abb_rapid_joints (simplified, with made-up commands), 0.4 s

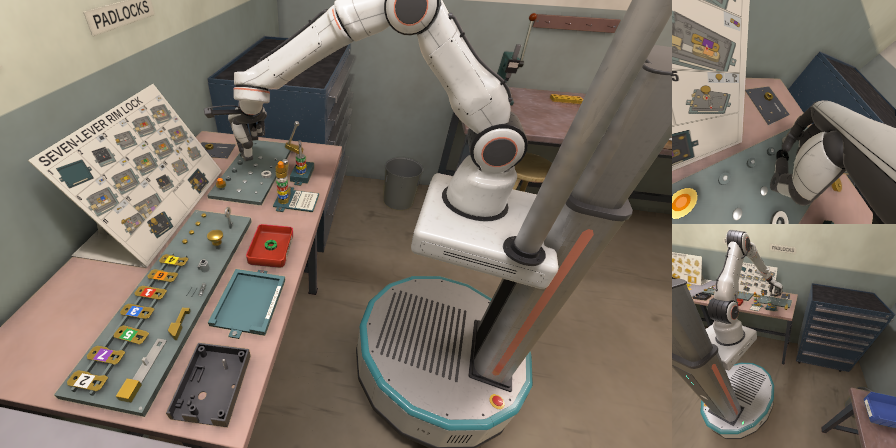R joints -9 36 89 -60 48 75, 762 16 865, 1 0 -100, 70 -71 0, 6, tips 25 45 154, 26 83 156, 9 63 92, -15 60 82, -31 59 75. Torso joints 476. Base. Camera 148 850 1443, 26 -72 -65, -93 -36 3
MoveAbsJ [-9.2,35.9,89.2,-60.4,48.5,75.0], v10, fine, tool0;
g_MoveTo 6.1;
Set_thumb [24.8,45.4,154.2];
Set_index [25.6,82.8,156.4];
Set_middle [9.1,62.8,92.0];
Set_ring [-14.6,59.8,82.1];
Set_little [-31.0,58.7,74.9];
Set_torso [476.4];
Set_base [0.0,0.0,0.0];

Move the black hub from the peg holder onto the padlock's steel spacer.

MoveAbsJ [-9.5,21.5,103.6,-60.2,48.9,74.9], v300, fine, tool0;
g_MoveTo 0.0;
Set_thumb [25.3,49.6,152.8];
Set_index [26.5,78.1,154.3];
Set_middle [9.1,63.9,90.0];
Set_ring [-14.4,60.4,79.8];
Set_little [-30.8,59.2,73.4];
